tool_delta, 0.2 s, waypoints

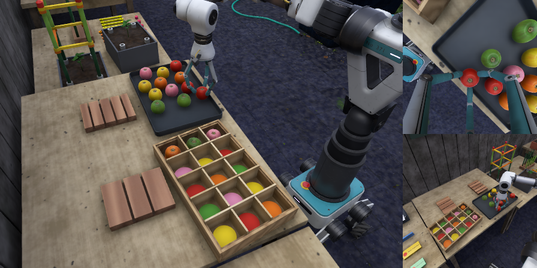R 8 683 909, -1 100 0, -68 0 74, 41, tips 0 -27 199, 23 14 199, -24 14 199. Base. Camera 736, 0 71 70, 100 -1 0

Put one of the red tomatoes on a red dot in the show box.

R509483455500500505486t500509498i489493497m511494497 B500500500
